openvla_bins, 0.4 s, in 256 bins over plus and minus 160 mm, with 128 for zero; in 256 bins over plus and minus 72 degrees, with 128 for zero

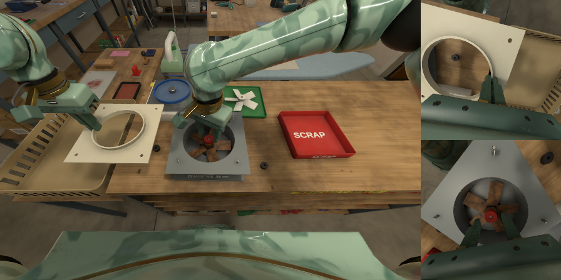R -5 -16 433, 0 55 83, -86 -42 28, 45. L -324 -39 390, 0 54 84, -100 -1 1, 3. Base. Camera 448, 0 -55 -84

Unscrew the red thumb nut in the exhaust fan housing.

128 137 141 128 128 128 105 128 128 128 128 128 128 0 128 128 128
